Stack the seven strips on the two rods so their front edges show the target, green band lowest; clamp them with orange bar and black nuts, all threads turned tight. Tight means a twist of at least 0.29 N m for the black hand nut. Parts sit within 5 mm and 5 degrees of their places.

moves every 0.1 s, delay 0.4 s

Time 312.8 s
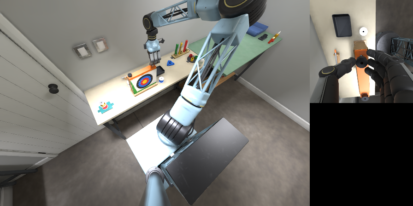C560 R493647433502600497545497411031t500472676i530523678m500527679r470522678e568535359

hold
R500502500m500495499
R501505500t500504499
R501507500t500503499i500501500r500501500
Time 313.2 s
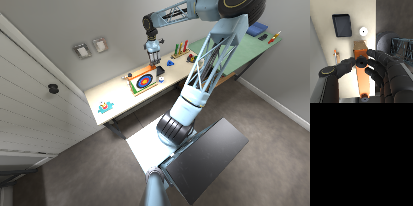C560 R493647433502600497545497411031t500472676i530523678m500527679r470522678e568535359

R500508500t500502499m500495499
R500508500
R500507500
R500504500t500503499m500494498
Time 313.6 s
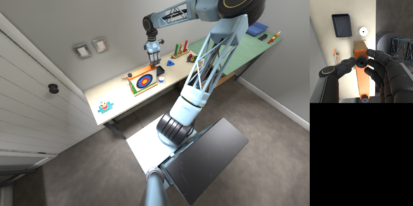C560 R493648433502600497545497411031t500473676i530522678m500527679r470521678e568535360

Rt500505499i500499500m500493498r500499500
Rt500506499
hold
R500500500
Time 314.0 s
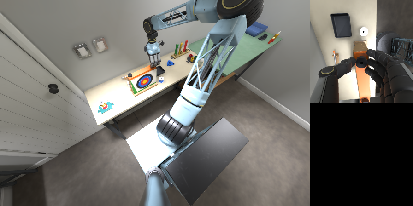C560 R493651433502600497545497411031t500472676i530523678m500527679r470522678e568537361

R500501500t500504499m500495499
R500502500500501500500t500503499i500501500r500501500
R500503499500505500500t500502499
R500501499500515500500m500496499e497496497
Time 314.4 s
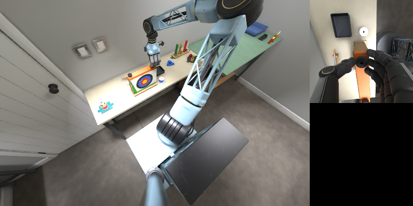C560 R493652433502600497545497411031t500473676i530522678m500527679r470521678e568537361

R500500499501527500500
R500500499502539500500t500504499m500495499
R500500499502548500500t500506499i500499500m500493499r500499500
R500500499501552500500t500507498i500498499m500493498
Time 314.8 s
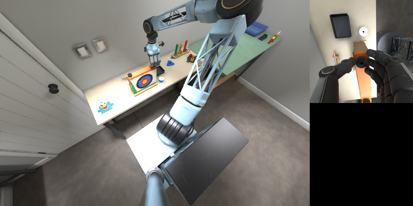C560 R493652433502600497541497409031t500472676i530523678m500527679r470521678e567537361

R500500499501552500500r500498499e476482488
R500500499501552500500t500506499r500499500
R500500499501552500500t500505499i500501500m500495499
R500500499500552500500
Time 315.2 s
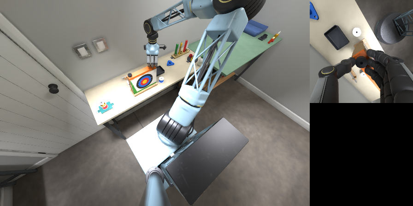C560 R494652433500600499486499401031t500472676i530523678m500526679r470521678e561531357

R500500500500552500500t500504499
R499500500500552499500r500501500e477490494
R499500500500551499500t500503499
R499500500500551500500t500502499
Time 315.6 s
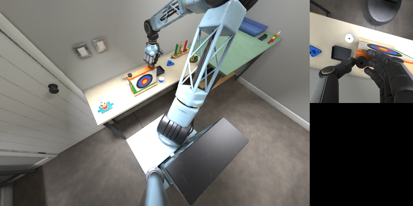C560 R494652433500600500424500435031t500473676i530522677m500527679r470520678e551524352

R500500500500550500500i500501501m500495499r500501500
R500500500500550500500
R500500500500550500500t500505499i500499500m500494498r500499500
R500500500500550500500m500493498e484496496
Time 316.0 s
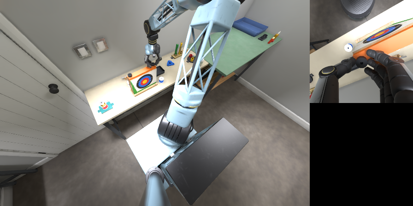C560 R493652432500600500400500501031t500472676i530522677m500527679r470521678e542519350

R500500500500550500500
R500500501500550500500m500494499
R500500501500550500500t500504499
R500500501500550500500t500503499i500501500m500495499r500501500
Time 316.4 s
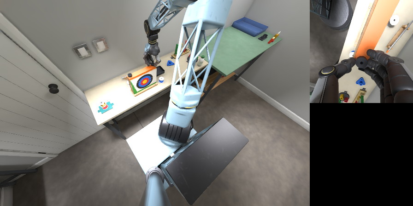C560 R493652432500600500424500565031t500472676i530523678m500527679r470521678e533517347

R501500501500550500500
R500500501500550500500t500502499m500496499e488499498
R500500500500549500500r500501500
R501500500500549500500t500504499m500495498
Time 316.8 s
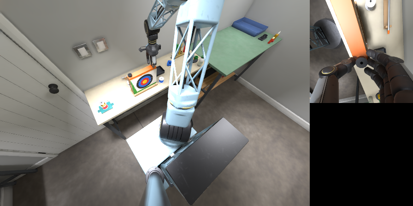C560 R493652433500600500484500599031t500472676i530522677m500527679r470520678e527515346

R500500500500548500500t500506499i500499500m500494499r500499500
R500500500499548500500t500508498i500498500m500494498
R501500500500548500500r500498500
R501500501500548500500t500506498i500499500
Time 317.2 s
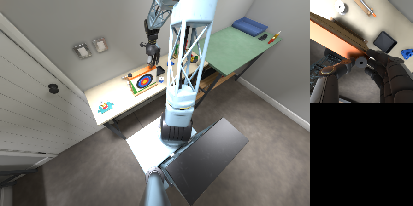C560 R493652433500600500550500586032t500471676i530523677m500526679r470522678e521514344

R501499500500548500500t500505499m500495499r500500499
R501500500500548500500t500504499i500501500r500501500e491500499
R501500500500548500500t500503499i500502500m500495499
R501500500500548500500m500496499r500502501
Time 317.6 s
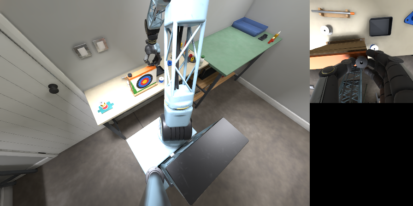C560 R493653433500600500593500536031t500472676i530521677m500526678r470520678e516514343

R501500500500548500500t500503499
R501500500500548500500t500505499m500495499r500501500
R501499500500544500500t500502500m500498500
R501499500500538500500t500499500m500499500r500499500
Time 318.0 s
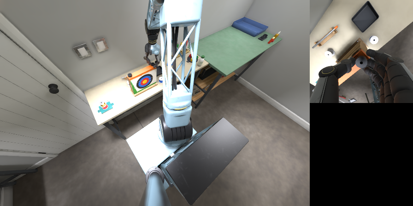C560 R493653433500600500596500471031t500472676i530522677m500526679r470521677e511514342

R500500500500525500500m500501500r500500499
R499500499500510500500t500499500i500501500r500501500
R499500499500494500500t500499500i500502500m500501500
R499500499500481500500t500498500m500501500r500502501
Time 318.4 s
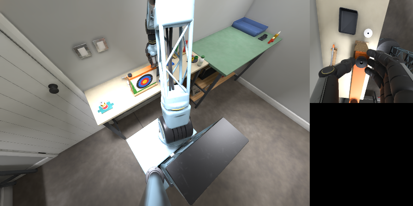C560 R493652433500600500560500420032t500471677i530523678m500527679r470522678e506514341

R500500500500469500500t500494499i500506500m500505499r500506500e511500503
R500500500500459500500i500507500m500506499r500509500
R500500500500453500500t500496499i500507500m500504499r500509500
R500500500500452500500t500499500
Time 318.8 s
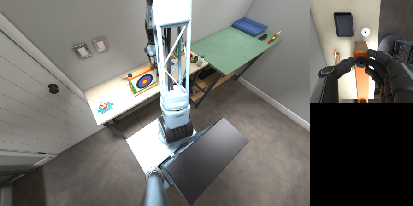C560 R493652433500600500552500415035t500470677i530524678m500528679r470522677e504514341

R500500500500452500500
R500500500500451500500
R500500499500451500500e515500502
R500500499500451500500
